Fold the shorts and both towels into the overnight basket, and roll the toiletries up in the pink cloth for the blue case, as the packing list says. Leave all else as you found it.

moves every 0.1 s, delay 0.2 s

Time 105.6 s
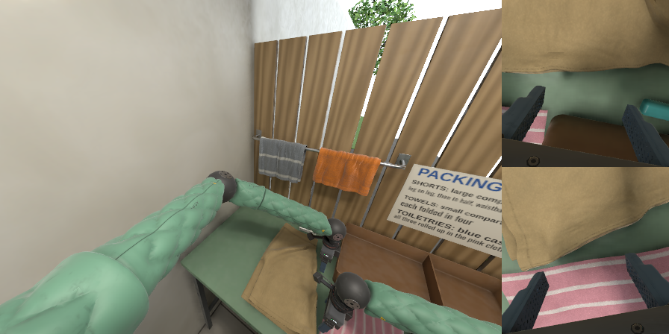C527 R569691326485598510557500582085e680615252 L589691377500600499556500583085e473583376

R490498504 L489498504 B498493497
R488499505 L487498506501499500500 B498491496
R486499507500499500500 L485499508 B497490495
R485499508 L483499509500499500500 B496489495
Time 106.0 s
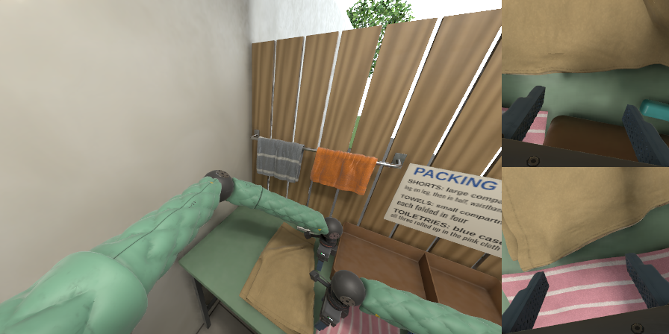C527 R567691328485598510556500583085e678616255 L586691379500600500556500583085e471583377

R483498508500499500500 L481498509500499500500 B496488495
R480498509 L478498510500499500500 B496486494
R480499510500498500500 L477498510500499500500 B496485493
R480499510 L477498511500498500500 B496485493
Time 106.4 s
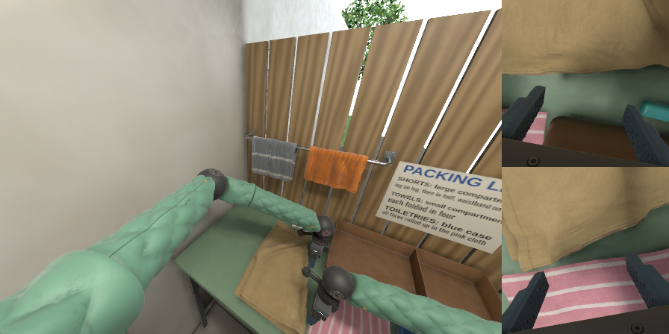C527 R560691332485598509555501584085e674620261 L579692383500600500555500584085e464582378

R479499510 L477498512 B495485493
R478499511501499499500e484506523 L476498512500499500500 B495484493
R478498510501498499500 L476498510500499500500 B495484493
R479498510500498500500 L476498511500498500500 B495484493
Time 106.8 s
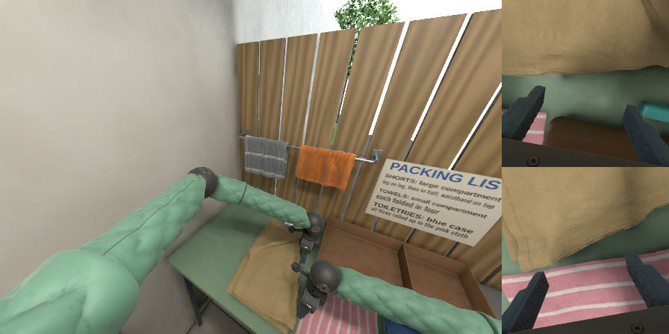C527 R552691336485598509554501584085e668624269 L569692388500600500553500585085e455581379

R479499509 L476499510 B495485493
R480499509500499500500 L478499510500499500500 B496485493
R480499509 L478499510500499500500 B496486494
R482499508500498500500 L480499508500499500500 B496487495
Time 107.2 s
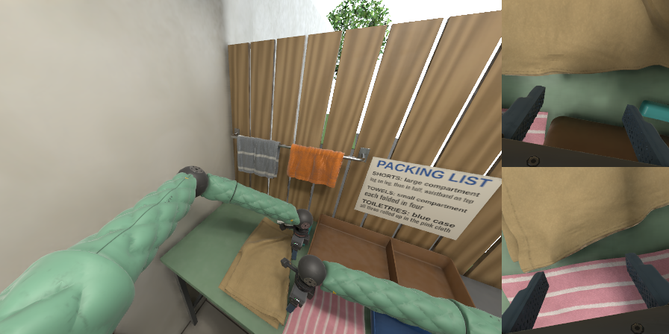C527 R543692341485598509552500586085e662627277 L559692392500600500551500586085e446580380

R483499507 L481498507500499500500e491500500 B496488495
R485498506 L483498507500499500500 B497489495
R487498505 L486498506 B498491495
R489499505501499500500 L488499504500499500500 B498492496
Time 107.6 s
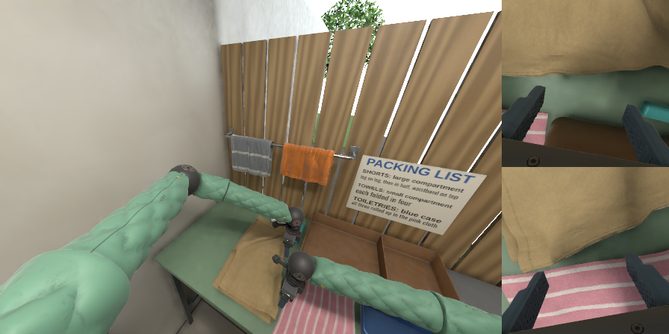C527 R536692344485599508550501587085e656629283 L552692396500600500550500587085e440579379

R491499504 L490499503 B498494497
R493498502 L492498502 B498495498
R495498500 L494498501
R497499499
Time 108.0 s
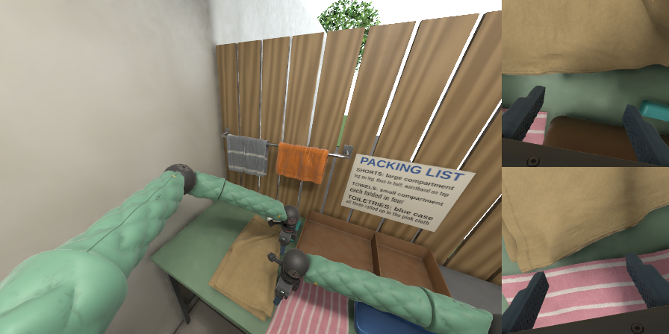C527 R532692346485598509549500587085e653630286 L547692398500600500549500587085e436578379

hold
R499499500
hold
hold
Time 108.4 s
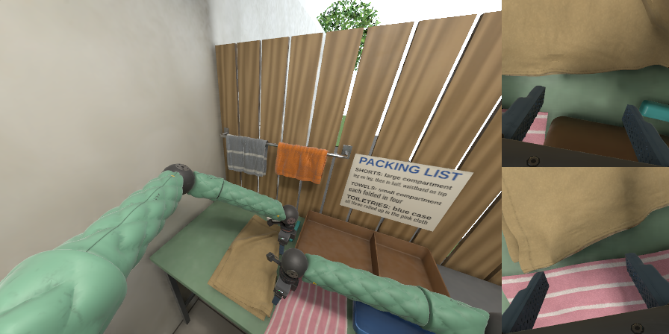C527 R532692347485598509549500587085e653631287 L547692399500600500549500587085e436578379

hold
Le509496501
Le517483503
Le523473504
Le525471503
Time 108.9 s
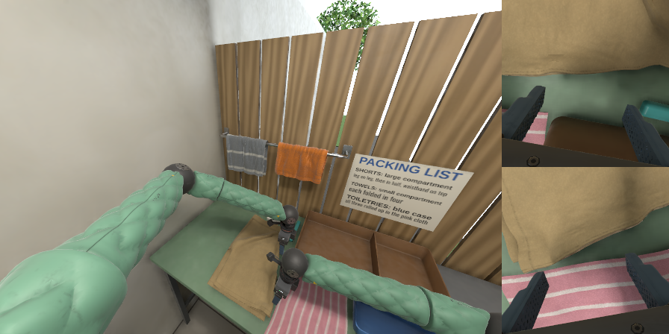C527 R532691347485598509549500587085e653631287 L547692398500600500549500587085e436577379

Le527475502
Re498499501 Le527474500
Re498498500 Le527477499
Le531474498
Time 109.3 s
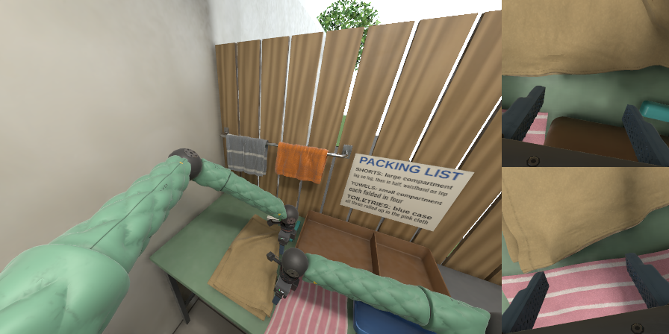C527 R532690347485598509549500587085e653630287 L547691399500600500549500587085e445561381

Le523488498
hold
hold
hold
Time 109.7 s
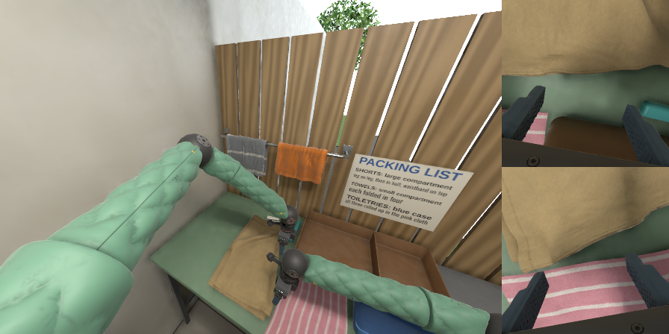C527 R532692347485598509549500587085e653631287 L547692399500600500549500587085e455550380

R499496503 L490496501500500500497e488510501
R500493507501500501496 L482492502500500500495e473514502
R500491510 L476491504e464518502
R500490512501500501493 L473490505500500500497e461520501
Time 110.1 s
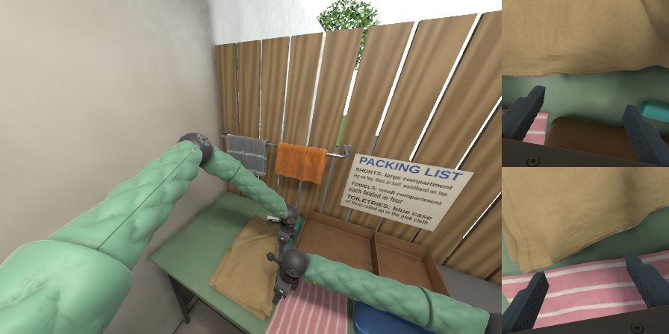C527 R532691347485598509549500587085e652631287 L545691399500600500549500587085e453549380

R500491514501500501500e499497504 L470492504e458525499
R501492515501500502496e498495506 L468492506500500500496e460520498
R500494516 L466493506e463515497
R501495518501500502496e496497507 L465494506500500500497e461518495
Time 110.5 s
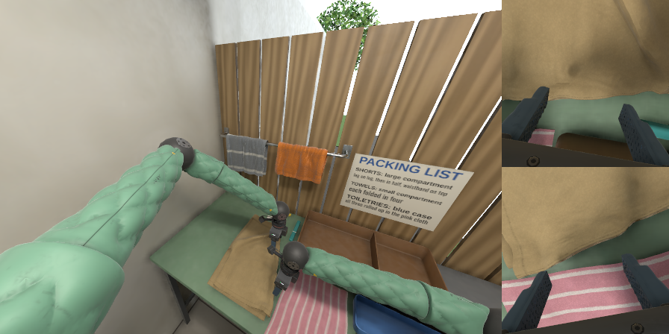C527 R532687353483598510549500587078e653629288 L535688401500600500549500587077e436555380

R500495520 L463495507e464514494
R500497520501500502500 L463497506e470507494
R499498521 L462499507e473503494
R500501520501500501500 L463501506500499499500
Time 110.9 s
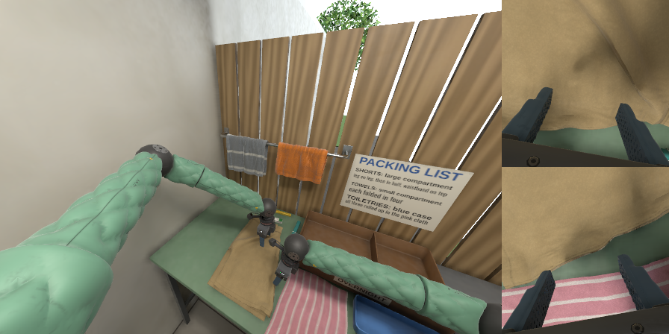C527 R533686360480597511549500587070e653627291 L520686404500600499549500587070e418559378

R499502521502500502500 L465501506
R499504522 L464504506500500499500
R498506520501500501500 L467506505
R498507520501500501500 L468507505499500499500e479516492
